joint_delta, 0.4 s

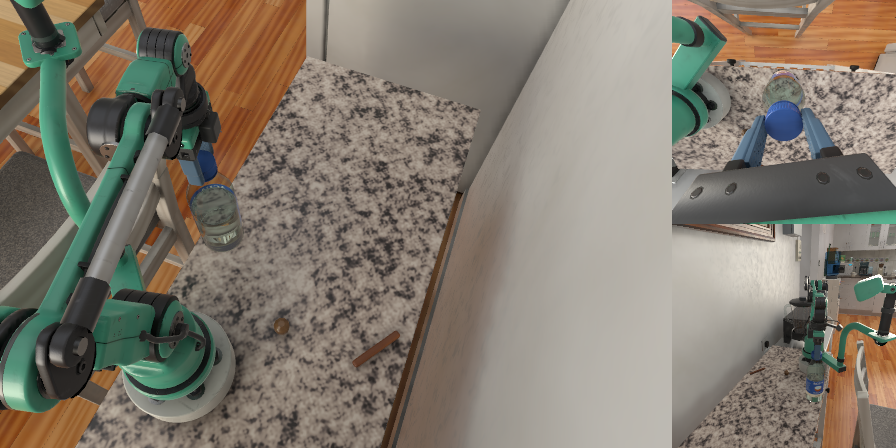R joints -58 -24 92 0 90 90, 117 187 1020, 1 0 -100, 53 85 1, 36. Camera 96 -217 1534, 25 43 -87, 91 -41 6

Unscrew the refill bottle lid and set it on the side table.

R503505514501504014490
